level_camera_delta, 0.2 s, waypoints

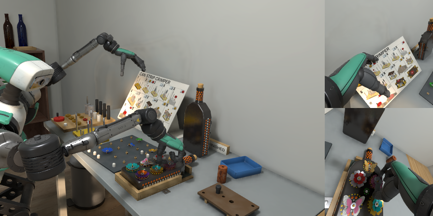R 52 492 904, 0 100 0, 95 0 31, 15, tips 17 25 106, 18 65 108, 7 43 71, -10 41 63, -21 39 57. L -139 259 1438, 28 93 -23, -92 19 -34, 96, tips 15 12 123, 21 -106 124, 4 -106 125, -13 -107 122, -28 -104 102. Base. Camera 555, 1 30 95, 100 -4 0

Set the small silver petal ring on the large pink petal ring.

R500500500500500500507t499495500i499507500m500500501r500500500l500500500 B500500500
